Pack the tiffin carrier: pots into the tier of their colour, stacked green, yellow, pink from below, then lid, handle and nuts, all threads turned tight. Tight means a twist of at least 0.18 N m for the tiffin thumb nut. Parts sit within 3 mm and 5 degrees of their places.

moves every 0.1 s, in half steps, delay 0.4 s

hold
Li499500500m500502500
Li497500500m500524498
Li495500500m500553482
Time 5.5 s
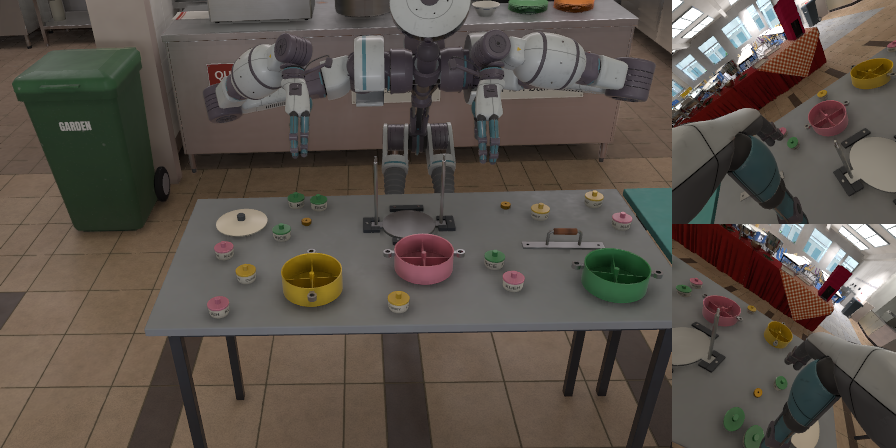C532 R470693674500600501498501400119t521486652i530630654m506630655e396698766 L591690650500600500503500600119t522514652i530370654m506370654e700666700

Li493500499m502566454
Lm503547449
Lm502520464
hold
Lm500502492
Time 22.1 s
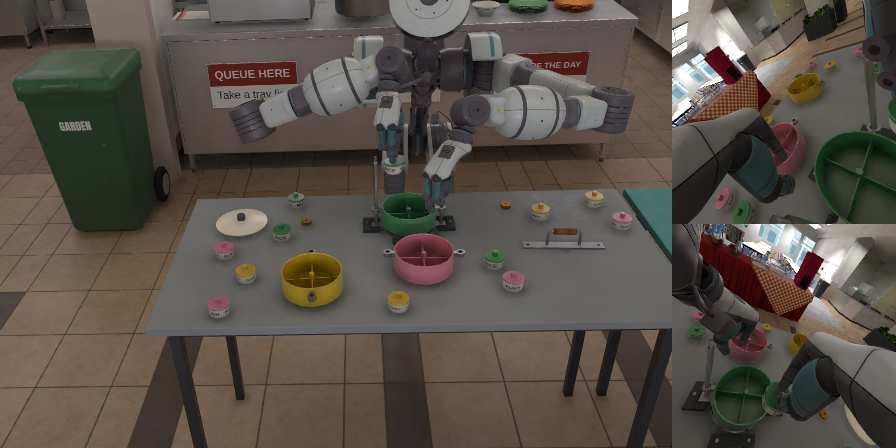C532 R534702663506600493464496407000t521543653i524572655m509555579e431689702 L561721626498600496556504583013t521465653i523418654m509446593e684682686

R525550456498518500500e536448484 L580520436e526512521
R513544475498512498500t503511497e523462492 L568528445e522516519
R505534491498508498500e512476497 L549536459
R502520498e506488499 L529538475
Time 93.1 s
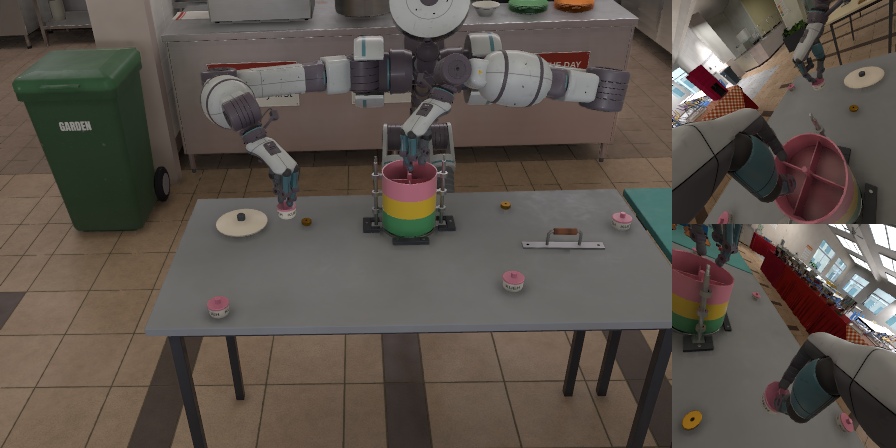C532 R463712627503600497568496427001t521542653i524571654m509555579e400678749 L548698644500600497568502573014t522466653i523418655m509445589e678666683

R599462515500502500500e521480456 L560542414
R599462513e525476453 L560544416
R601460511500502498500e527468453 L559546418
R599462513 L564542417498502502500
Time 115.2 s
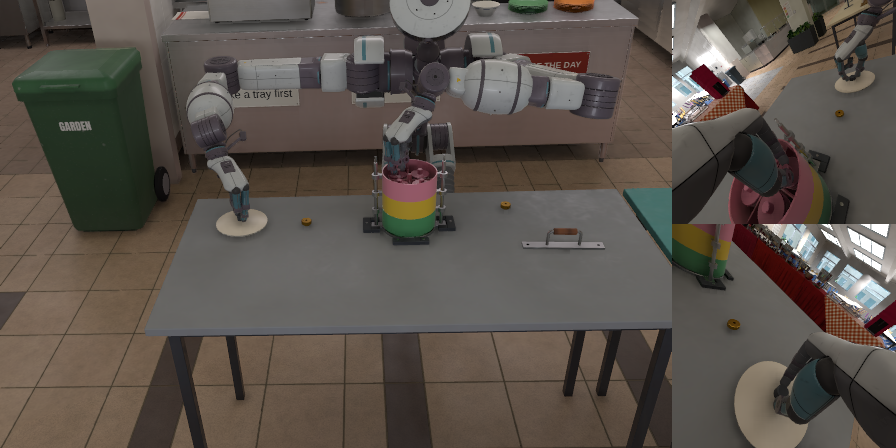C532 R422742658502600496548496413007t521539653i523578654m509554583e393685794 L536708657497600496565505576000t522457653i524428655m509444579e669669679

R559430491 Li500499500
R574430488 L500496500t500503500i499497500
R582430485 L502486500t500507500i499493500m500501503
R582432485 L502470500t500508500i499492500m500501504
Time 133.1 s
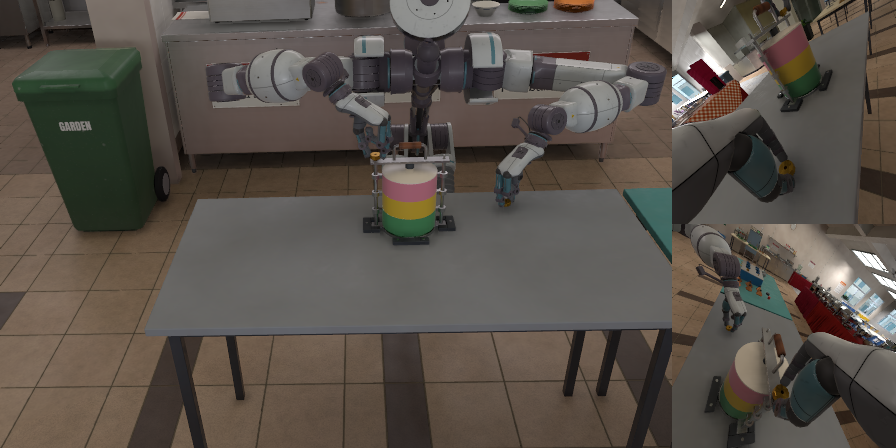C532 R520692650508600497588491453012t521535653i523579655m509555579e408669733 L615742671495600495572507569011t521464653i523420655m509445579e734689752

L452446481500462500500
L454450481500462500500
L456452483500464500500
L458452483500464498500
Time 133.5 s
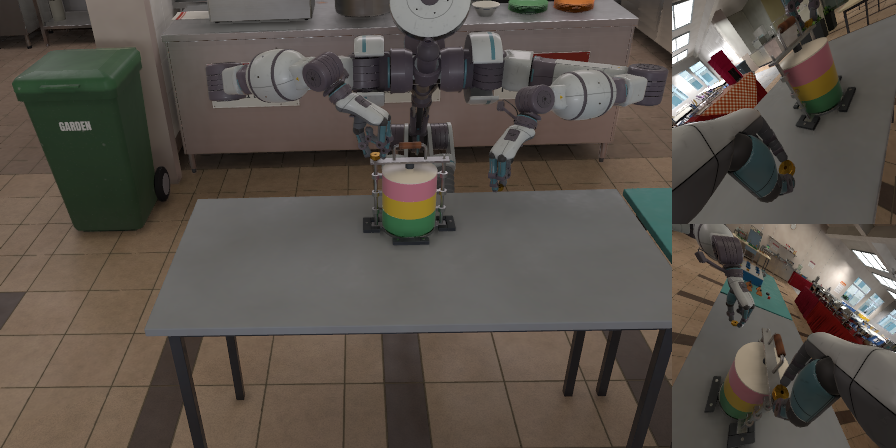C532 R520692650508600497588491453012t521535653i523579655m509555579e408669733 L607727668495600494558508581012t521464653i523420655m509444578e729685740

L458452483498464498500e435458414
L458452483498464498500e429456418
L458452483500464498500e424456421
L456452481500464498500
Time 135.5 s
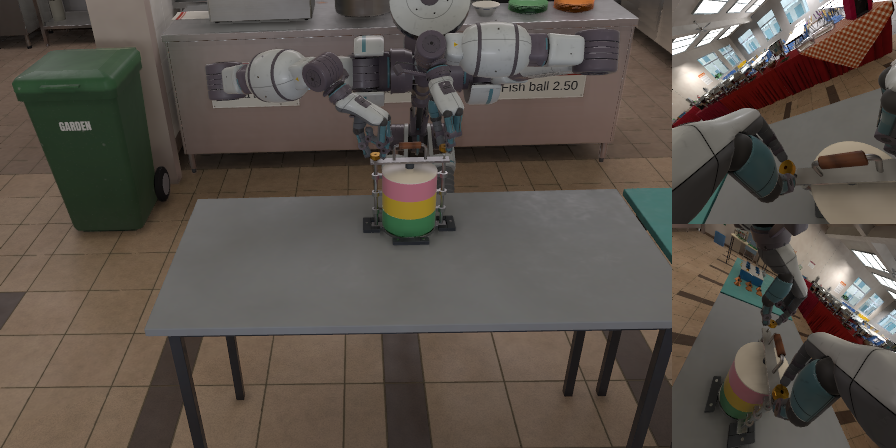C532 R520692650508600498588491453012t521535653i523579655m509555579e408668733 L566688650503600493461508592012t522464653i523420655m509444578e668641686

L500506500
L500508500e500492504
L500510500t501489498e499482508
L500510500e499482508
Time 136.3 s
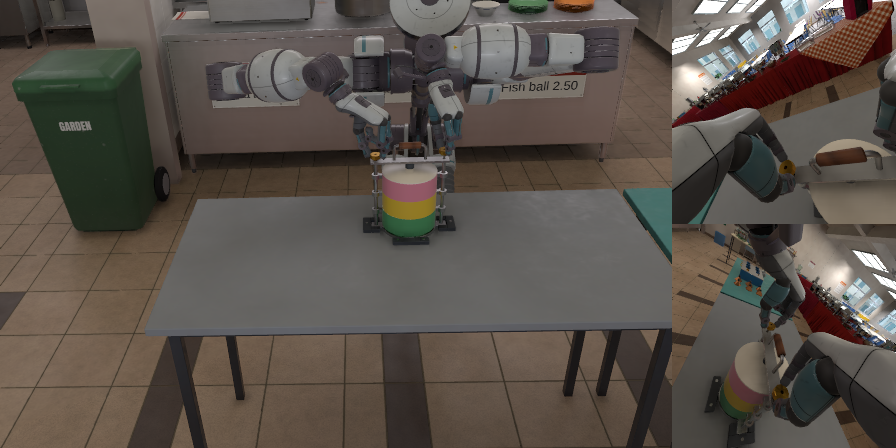C532 R520692650508600498588491453012t521535653i523579655m509555579e408668733 L566690650503600493461508592012t522464653i523420655m509444578e668640686

hold
hold
R500500500500508500500t502507499i501492498m500501499 L500500500500510500500
R500500500500520500500t500502499i500497499m500501500 L500500500500522500500t501490498i501510498
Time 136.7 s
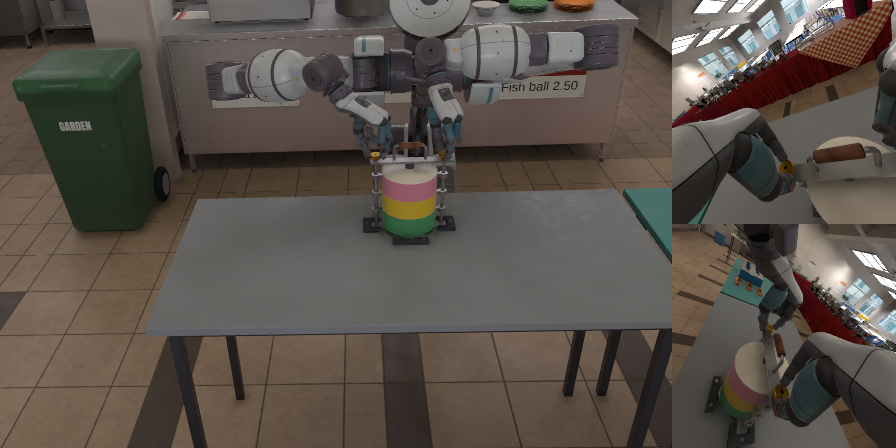C532 R520692650508600498588491453012t521535653i523579655m509555579e408668733 L566692650503600493461508592012t522464653i523420655m509444578e668638687

R500500500500536500500t500501500i500499500m500499500 L502500500500536500500t501491498i501509498
R500500500500552500500t500501500m500499501 L500500500500550500500e556522522
R500500502500564500500i500497499m499499514 L502500498502564502500t501492498i501508498
R500500502500572502500t501505499i501493498m499500512e504472502 L502500498502572502500t501493498i501507498e581546533
R502500502500576502500t501507499i501491498m500501505 L502502498500576502500t501494499m500500501
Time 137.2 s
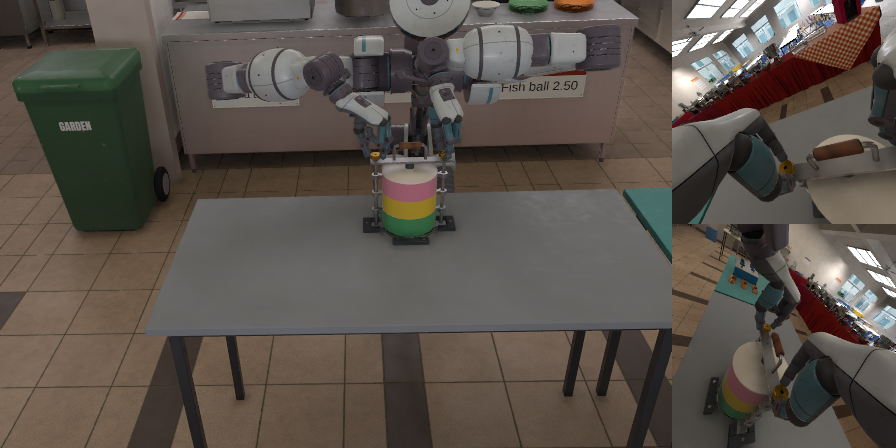C532 R520692650508600497584491447013t522534653i523579655m509556579e408668734 L566692650503600492468508594012t522464653i523420655m509444578e671639688

R502500502498580502500m500500496 L502500498500580502500m500500502e571554534
R500500502500582502500t502509498i502490498m500500496 L502500498502582502500t501491498i501509498
R502500502500580502500t502508498i501491498m500500496 L502500498502582504500t501489497i502511497m501500500
R502500502500578502500t502506499i501493498m500500496 L500502496504578504500m500500499e529548511
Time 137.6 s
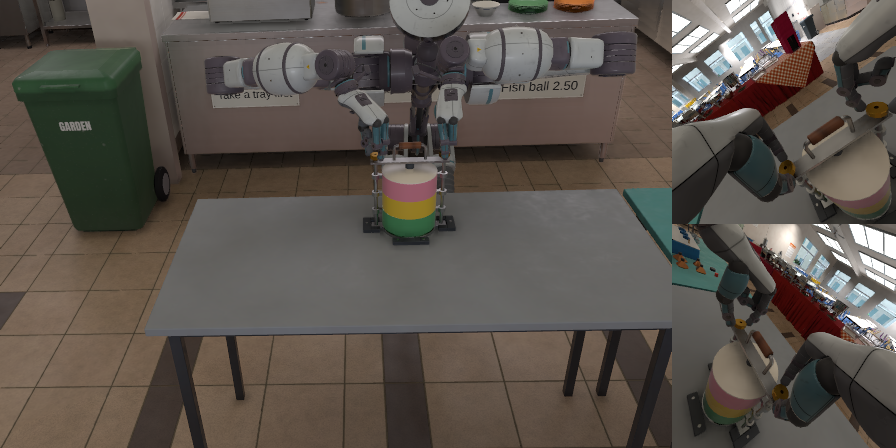C532 R520692650506600495552492415013t521534653i523580655m508554589e407664736 L566692650500600493513507599012t522465653i523420655m509444578e684646693

R502500502500576504500t502504499i501495498 L500502498504576502500i502510498
R502500502502574504500t502504499i501496499m500500499 L500500498502576502500t501488497i502511497
R504500500504576504500m500500502e577456426 L500500498502576502500t501487497i502513497
R504500500504576504500t502508498i501492498m500500501 L498500498502578502500t501488497
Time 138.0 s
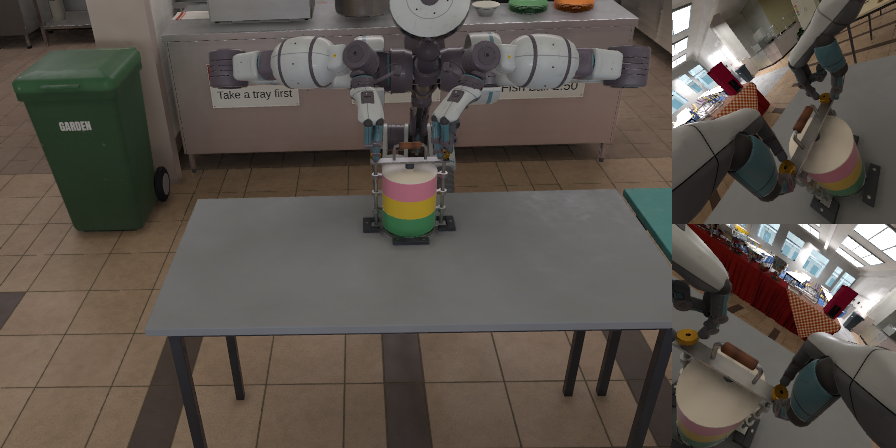C532 R519692650502600492495492400012t521534653i523579655m509554586e414657727 L566692650496600494567507574012t522464653i523420655m509444580e697658699

R504500500502564504500t502512498i501488497m500501499e568454451 L498500498502584500500e451542454
R504502500502550502500m500501497e559436476 L496502498502590500500t501489498i501512497
R502500500502532502500t504512498m500501497e541442492 L496500500502582500500t501490498i501511497
R500500500502514502500t504510498i501489497m500501497 L498500500502564498500t501490498i501510498
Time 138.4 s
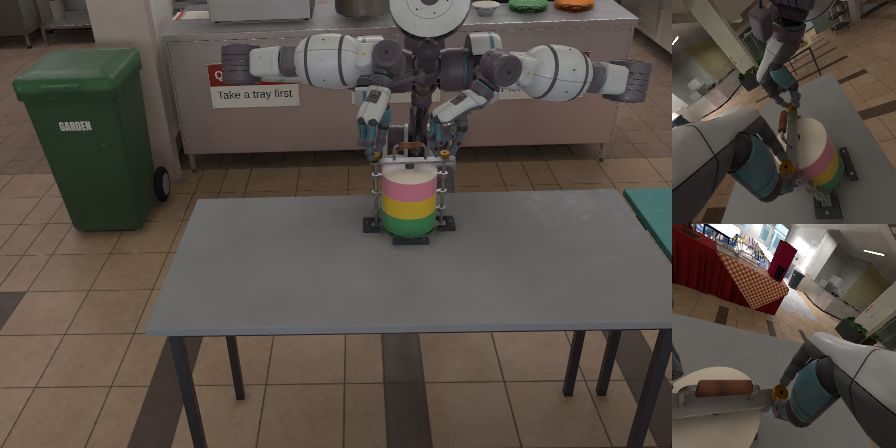C532 R519692651497600493442492419013t521533653i524579655m509554583e427648713 L566692649493600497596508527012t522464653i524420655m509444579e697667697

R500500500t504508498i501491498 L498502498502540498500t500491498i501508498
Rt504507498i501493498 L498502500502518496500t500493498i501507498
Rt503506499i500495499m500499500 Lt500494498i501505498
Rm500499502 L500500500500500498500t500495499i501504499m500500502
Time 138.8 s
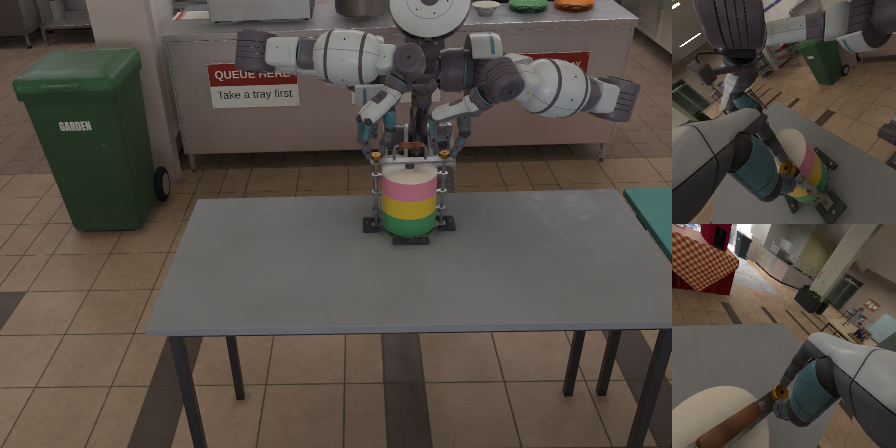C532 R519692651493600494416491446012t520534653i523579655m509555581e438638707 L566692649491600502594509466012t522465653i523421655m509444579e685676687

Rt503507499i501493499 Lt500493499i501506499
R502502498504498496500t501504499i500497499m500501500 L502502500t500497500i500503500m500500501
R502504498507496493500t500499500i500500499 L504506498502498504500t500500499i500501500m500500499
R502504498507492493500 L504506496504494504500t500501500i500500499
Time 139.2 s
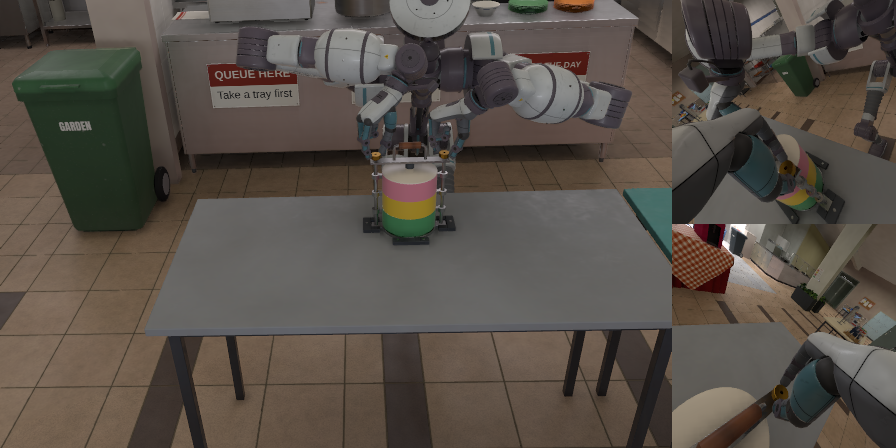C532 R519692651492600495416491447013t521534653i523579655m509556579e439637707 L566692649493600505586509449012t522465653i523420655m509444579e679677683

R502504500504488496500t500499500i500500499m500500499 L504506498502488502500t500501500
R502502500502474498500t500498500i500499500 L502504500500474500500t500502500i500500499e530488519
R500500502500452500500i500501500 L504502500500452500500t500502500i500499500
R500498502496434500500t501496500i500502500e442526548 L504498502500432500500t500503500i499498500
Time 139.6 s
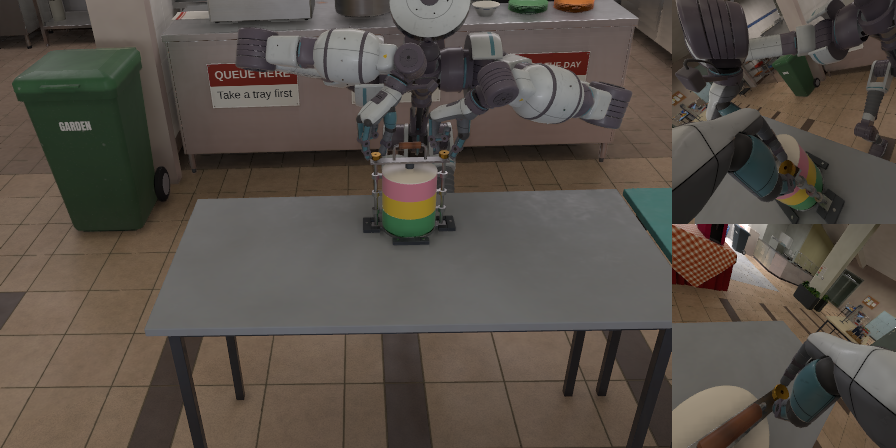C532 R519692651495600497416494446014t520534653i523580655m509556580e438638707 L566692649492600505586510450013t522465653i523419655m509445580e680678683

R498500504496424502500t501498500i500503500 L504498504500422500500
R496500502496418502500t500499500e426542568 L503496506498418502500e564456555
R496502502496420500500 L500498504498418502500
R496500502494424497500t500501500i500501500m500499503 L500498504498422500500
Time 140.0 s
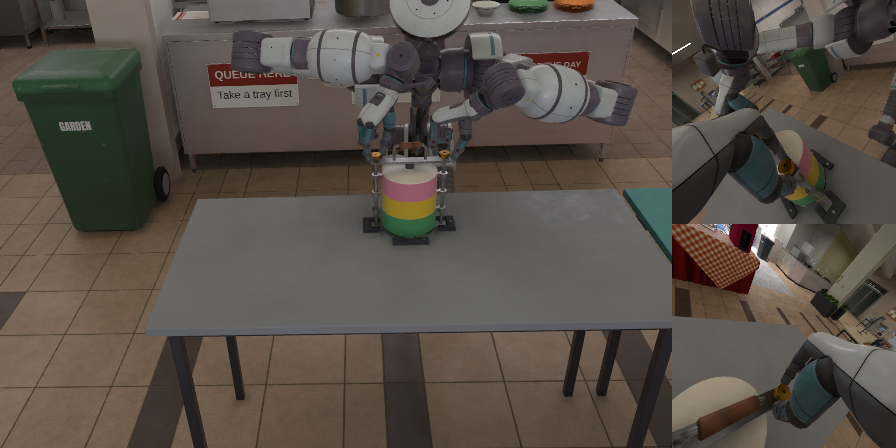C532 R520693650497600499429497429017t520532653i523582655m509556579e433640711 L566693648490599504594511469016t522467653i523416655m509445579e686676687

R496500500496426496500m500498508e445550564 L498500504498426500500
R496500498496428496500m500498509 L498500502498426500500i500501500
R496500498496428496500m500500508 L498498502498426498500m500501502
R496502500496428496500m500501506 L498498502500426498500i500499500m500501507
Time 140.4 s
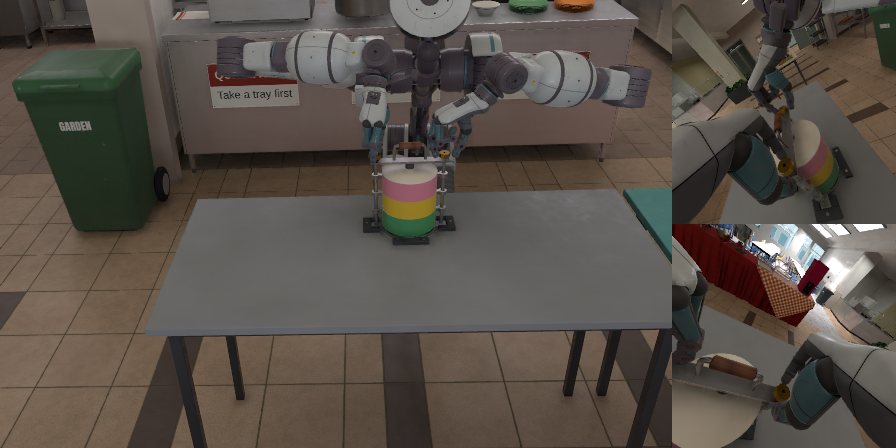C532 R520693651497600495480495402020t521530653i523585655m509556579e419648724 L567693649490599498596510527019t522469653i522415655m509445579e698668698

R496502498498428496500m500500503e479532528 L496498500500426498500i500499500
R496502498500426496500m500500502 L496498500500424498500i500499500m500500505
R496498498500426496500 L498500500500424498500i500501500m500501504
R496500496500426496500 L498500500500424496500i500501500m500501504
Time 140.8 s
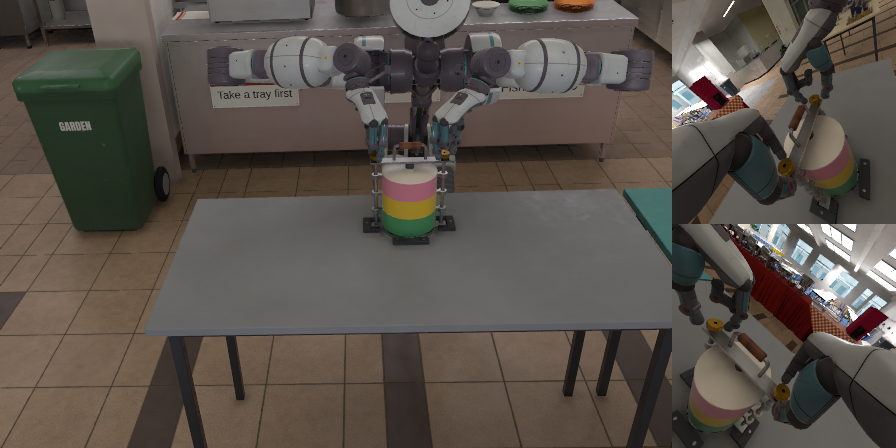C532 R520693651502600493534493406019t521531653i523586655m509554589e409659735 L567693650493600494568509573019t522469653i523415655m509445580e699658700

R496502496500426496500e514518467 L498500500502424496500m500501504
R498502496500422496500 L496500500502422498500m500500503
R501500494502414498500 L498498500504412498500m500499502e397452464
R501500494502408500500 L498498500504406498500m500499502e390426480
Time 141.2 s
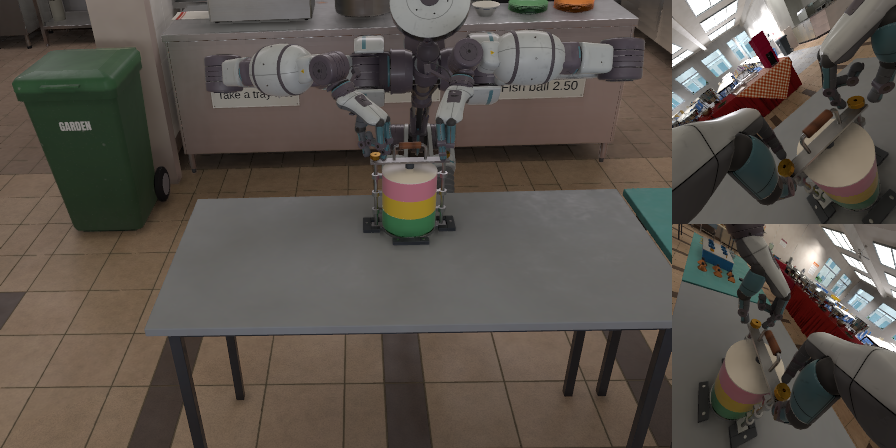C532 R519693651507600494578491438019t521531653i523586655m509554592e407665737 L567693650497600493519507598019t522469653i523414655m509446587e688649695

R503500494502418500500 L496500500502412498500e400420495
R504502498504440500500 L498498500502428498500e419438501
R504500500504466500500i500499500 L500496500502456498500e451462503
hold
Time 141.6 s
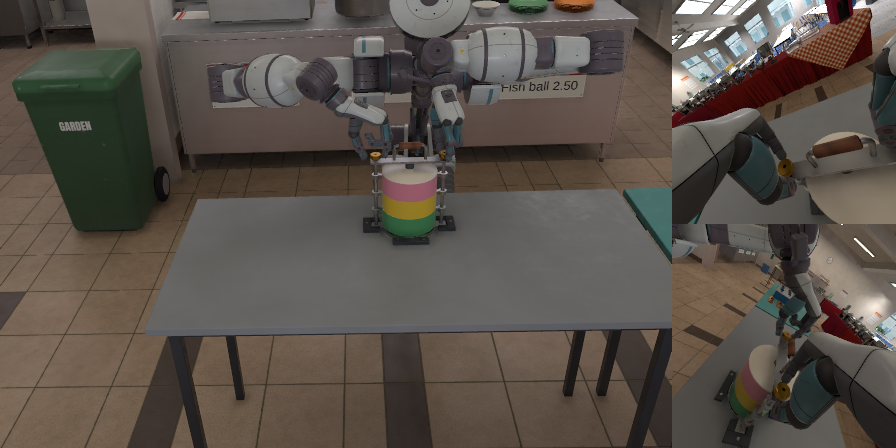C532 R519693650511599499599489492019t521531653i523586655m509554592e411669727 L566693650501600496460504592018t522469653i523415655m509447591e670640687

hold
L500500502500500498500
hold
hold
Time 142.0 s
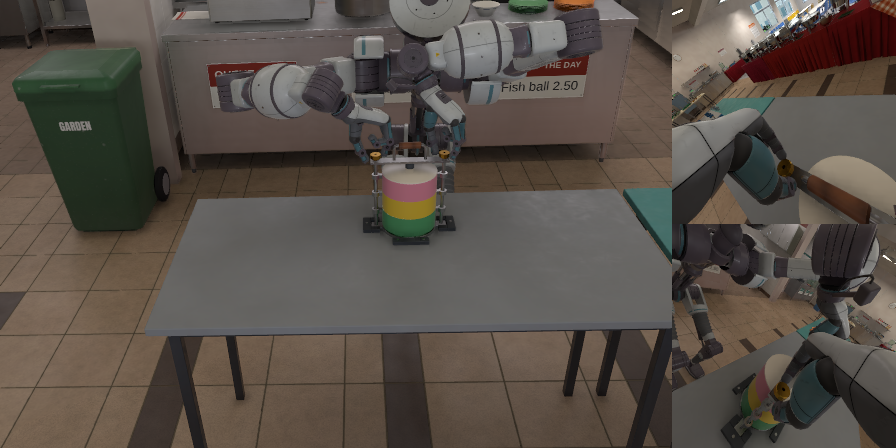C532 R519693650511599505592488536019t521531653i523586655m509554592e420670714 L566693650502600499420502560018t522469653i523415655m509446593e654627686

hold
R500500500500502500500t500503500i500496500 L502500500500502500500t500497500i500503500
R502500500500504500500t500505500i500494500 L500500500500504500500t500495500i501505500
R502500502500506500500t500505500 L500500500500506500500t500495500
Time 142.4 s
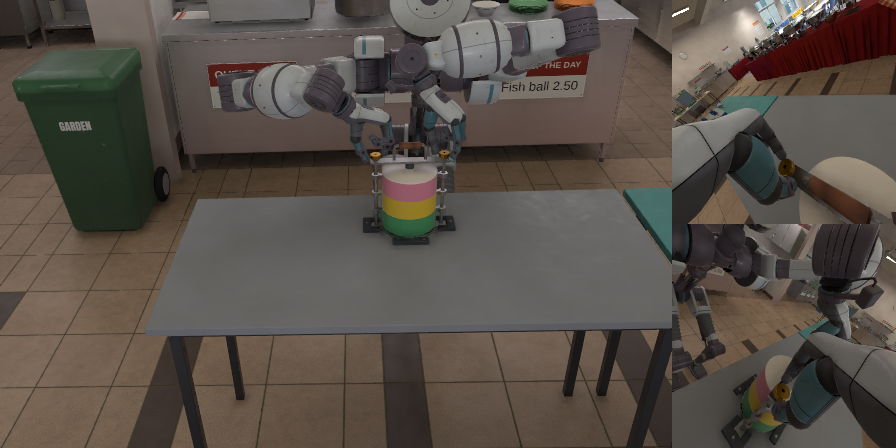C532 R520693650511599506592488537019t521531653i523585655m509554592e421670714 L566693650503600499420503559018t522469653i523415655m509446593e653627686

R500500500500508500500t500501500i500498500 L500500500500508500500t500499500i500501500
R498500500500512500500t501503499i501494498 L500500500498514500500t500494498i500507498m500500498
R498500500500518500500t502509498i502488497m500500496 L500500500498520500500t501488497i502513497m500501496
R498500502500532500500t502514496i503484495 L500500500500532500500t501485496i503516496
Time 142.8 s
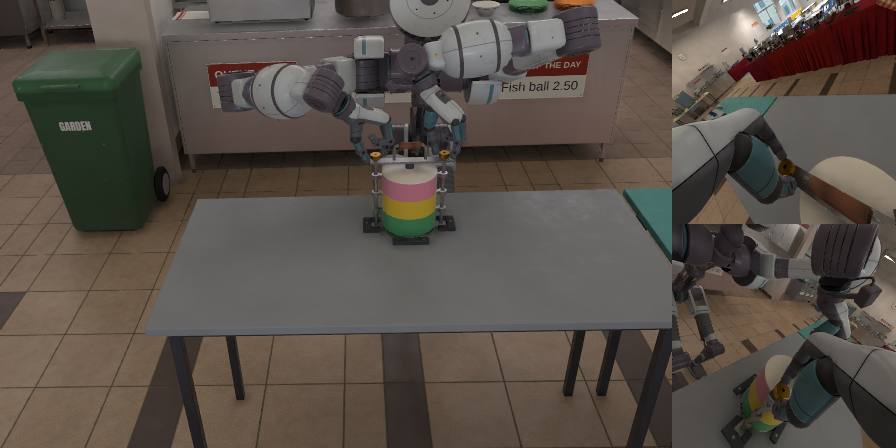C532 R520693650511599506593488536015t521533653i523583655m509554592e420670714 L566693650503600499420503560015t522467653i523417655m509446593e653627686

R498498502498548500500i502484495m500500496 L500500500500546500500m500500496e545506515
R498498504498568500500t502515496i502483495m500500496e458488566 L500500500496566500500t501484496i502516496m500500496
R498498504498584500500m500500496 L502500502496582500500m500500496
R498498504498586500500m500500496 L504500502496586500500m500500496e599540531
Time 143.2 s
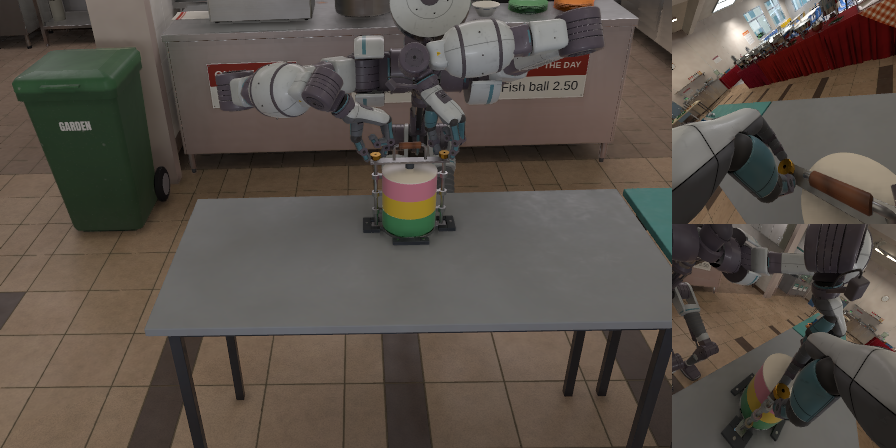C532 R520693650511599505596488527012t521535653i523581655m509554592e418670717 L566693650503600498427504568012t522465653i523419655m509446591e656627687

R498498504500580500500m500500496 L502500500496580502500t501486496m500500496
R500498504500574500500e483474544 L502500500498574504500t499487497i502515496m500500496e591548534
R500498502498574500500m500500496 L502500498498572504500t499488497i502514496m500499497
R500498504498574502500 L502500498498574504500t499489497i502513496m500499498
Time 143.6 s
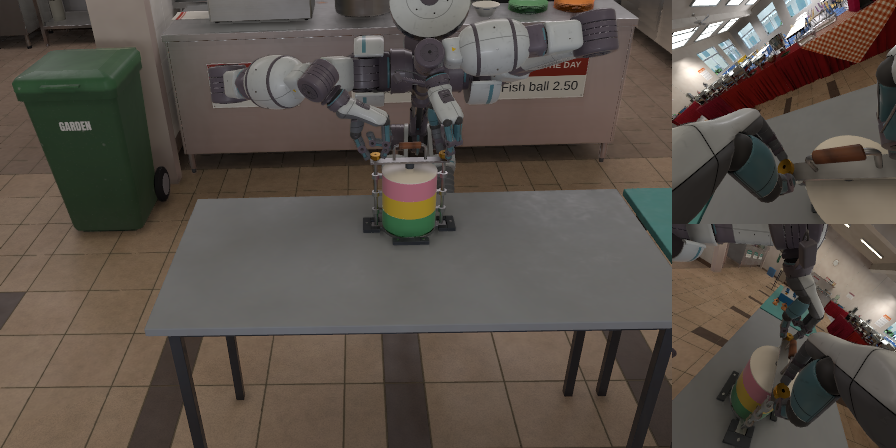C532 R520693650510599499597490480010t521536653i523580655m509554586e410668729 L566693650503600495466505594010t522464653i523419655m509447586e669631691

R500498502500574502500e508494487 L502500498500574504500t500490498i502512497m500498498e567556530
R502498502502572502500t502514497i502484496m500501498e519510460 L504500498500572504500t500491498i502511497
R500498502502572502500 L502500498500572504500
R502498502502572502500 L502500496502572504500
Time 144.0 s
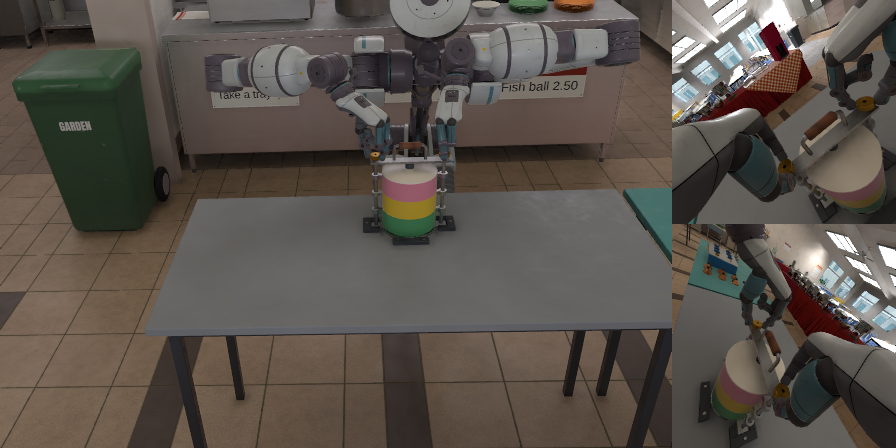C532 R520693650507600495571491430010t521536653i523580655m509554581e406663738 L566693650500600492523508597010t522464653i523419655m509446581e687640698

R502498502502572502500t502512497i502487496 L502500496501570506500
R502500500504572502500t502509498i502488497 L500500496502570504500
R502500500504570502500t502508498i501490497 L500500498504572502500e487548474
R502500500504574502500t502507498i501492498 L500500496504576502500t500490497i502513496
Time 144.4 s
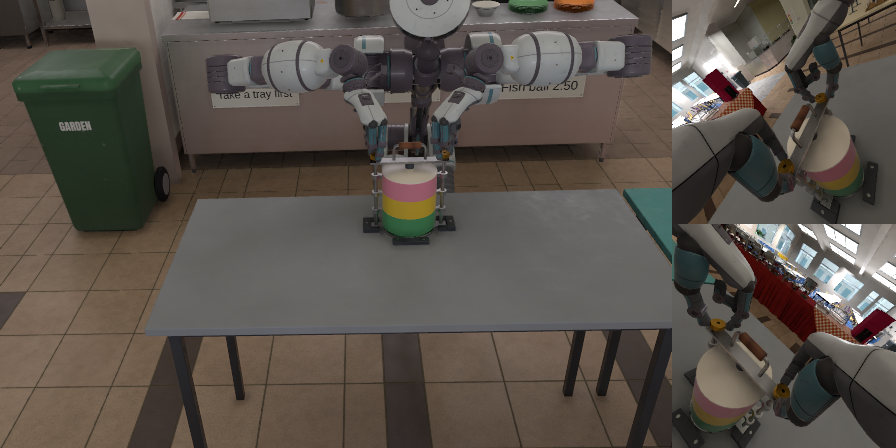C532 R519693651503600493525493403011t521536653i523580655m509555578e410662732 L566693650495600492570509571012t522464653i523419655m509444579e698651703

R502498500506582501500t502507498e574458428 L498500496504582502500
R504500498506584501500t501509498i501491498e576450436 L498500496504584502500
R504498498504572502500t501511497i501489497e569438455 L498500498504580500500t499487497i502516496
R504498500504556502500t503512497i502488497e555438474 L498498500502568500500i502517495
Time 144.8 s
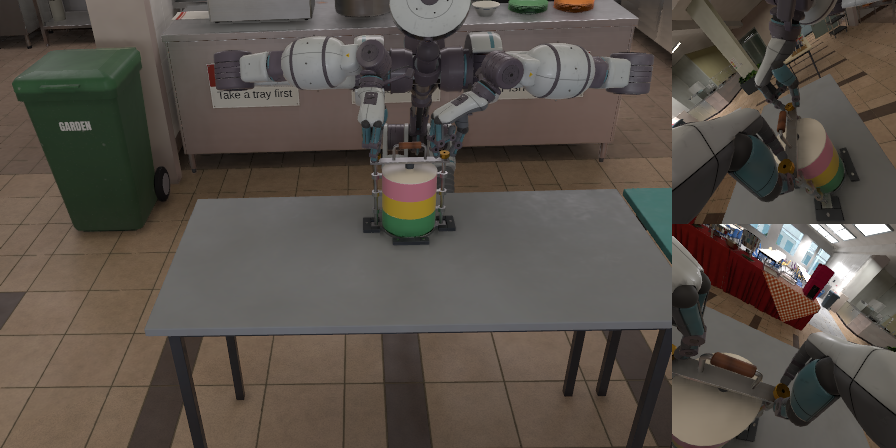C532 R519693651499600495472495404012t521535653i523580655m509555578e419656720 L566693649490599497596510525011t522463653i523419655m509444579e699662699

R502498500502534502500 L498498500502542500500
Re517482494 L498498500502516498500t500486496
hold
hold
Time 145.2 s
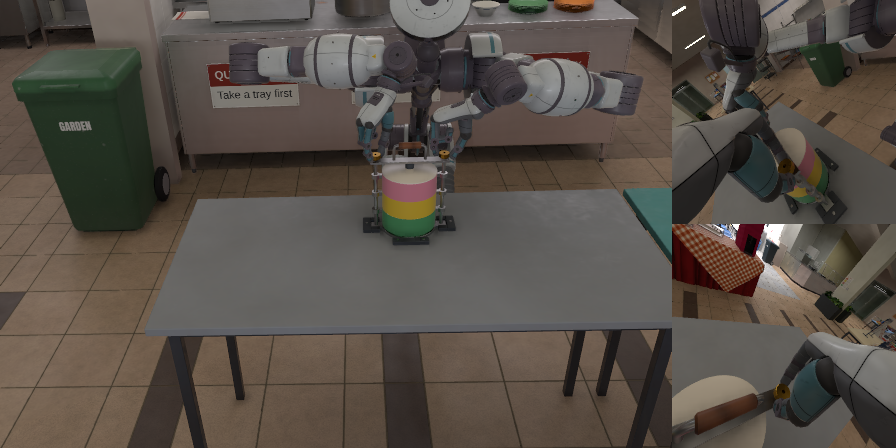C532 R519693651498600498424497435012t520535653i523579655m509555578e433646708 L566693649489599503594511467011t523463653i523419655m509444579e687672688

hold
hold
hold
hold
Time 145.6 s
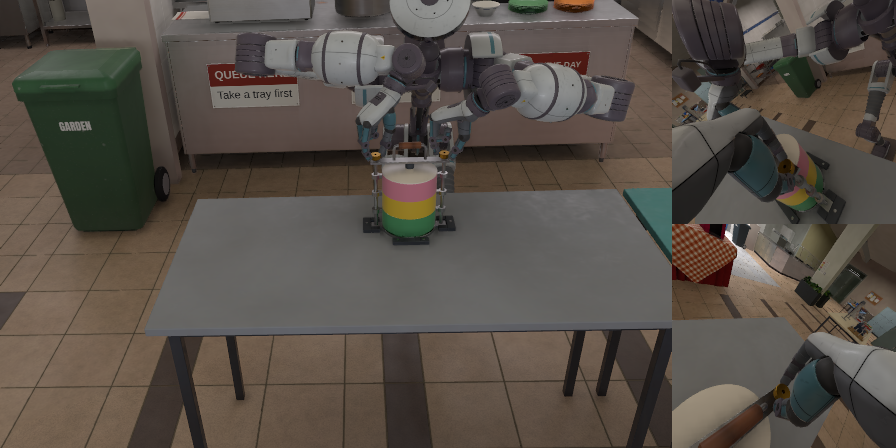C532 R519693651497600499415497447012t521535653i523579655m509555578e438640706 L566693649491599506586511450011t522463653i523419655m509444579e681673684

hold
R502498500500498498500t502507499i501494499 L502498500t500492498i502509498
R502500500500494498500t500501500i500499500 L502498500500496500500t500499500i500501500
R502500500500490500500t500499500i500501500 L502498500500492500500t500501500i500499500
R502500500500484500500 L502498500502484502500t500501500
R500500500500466500500t500499500 L504500500502464502500t500501500e539492527
R500500500500444502500t500499500i500500499 L504500502500444500500t500501500i500500499
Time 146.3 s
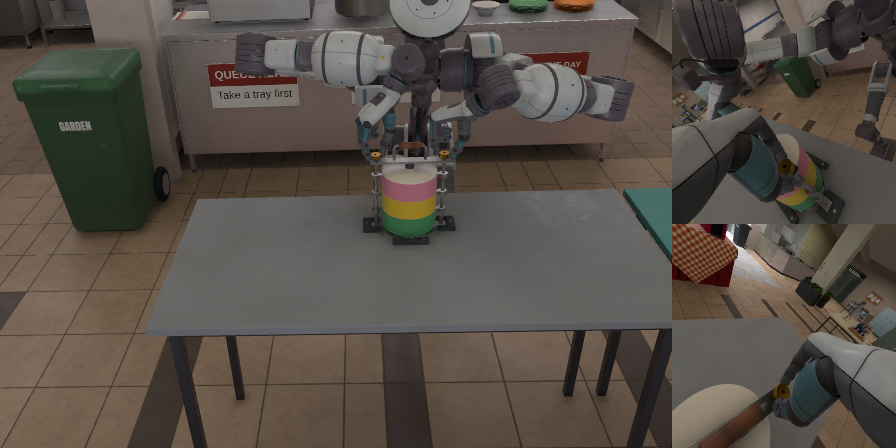C532 R519693651497600499416497446012t521535653i523580655m509555578e437641706 L566693649491599506586511450012t522464653i523419655m509444579e681673684

R498498504498430502500t500496500i500503500e442524552 L504498504498430500500t500502500i499499500e563470553
R498498504496422500500 L502500504498422500500
R498498502494422499500t500498500m500500501e428544568 L502498504498420502500i500499500e557450553
R496502500494426499500t501500500m500499507 L500500504498424502500
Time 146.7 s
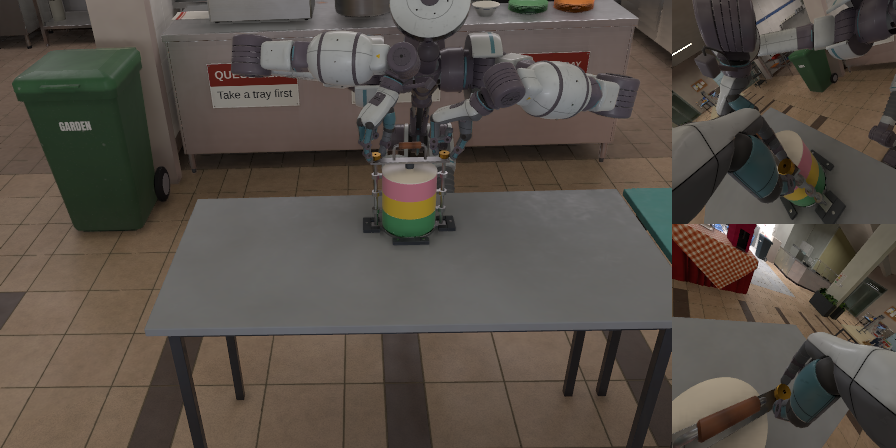C532 R520693650497600499428497430015t520533653i523582655m509555578e434642709 L567693648490599505594511469015t522465653i523416655m509444579e686672687

R496502500496430498500i499501500m500498509 L500500504500430500500
R496500500498430498500m500498509e449544563 L500500504500430500500m500500501e508444523
R496500500496430496500m500500507 L498500502498430498500t500501500i500501500m500501503
R496500500496430496500m500500503 L498498502498430498500m500501503e481478490
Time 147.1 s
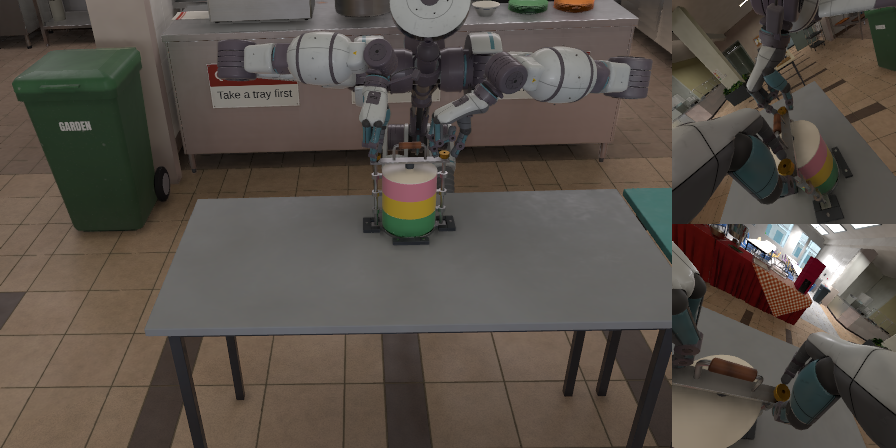C532 R520693651497600495477494403019t520530653i523584655m509555579e421649720 L567693649490599498596510524017t522467653i522415655m509444579e698664698

R496500500498430496500m500500503 L496500502498428498500e468510466
R498502496498428496500m499501502 L498502498500426498500e455508457
R496502496498428496500 L498502498500426498500
R496500498500426496500m500501501 L496500502500426496500
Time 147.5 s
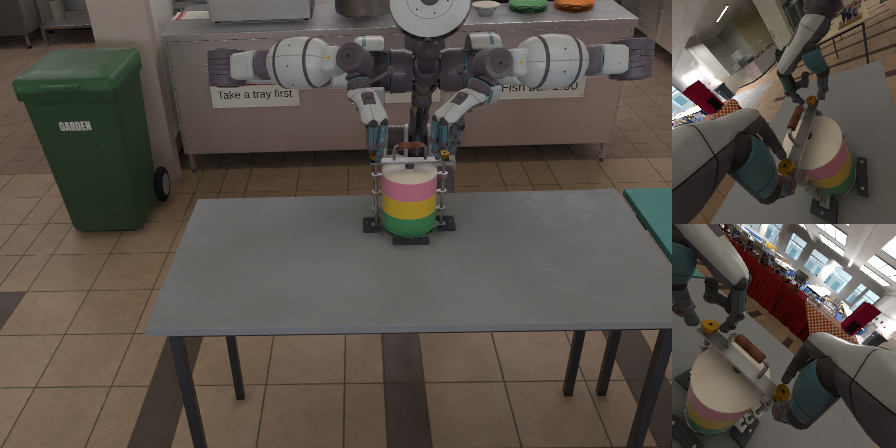C532 R520693651501600493529492404018t521531653i522585655m509553590e411658732 L567693650493600494572509569017t522467653i523415655m509445581e700652704

R496500500500426496500e506522481 L496498502502426496500m500500505
R496500496500426496500m500500501 L498500500502424496500t500501500i500499500m500500507
R497502494502422496500 L498500498504420496500m500500507e405450463
R501502494502412498500 L498502500504412496500m500500506
